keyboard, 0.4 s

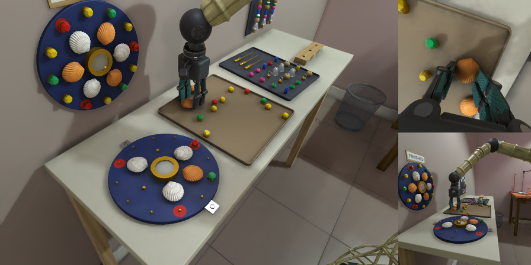R 7 497 688, 0 100 0, -78 0 62, 45. Base. Camera 523, 4 69 73, 100 -6 0

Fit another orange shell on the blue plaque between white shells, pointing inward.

> a13 r44 s30 q7 x9
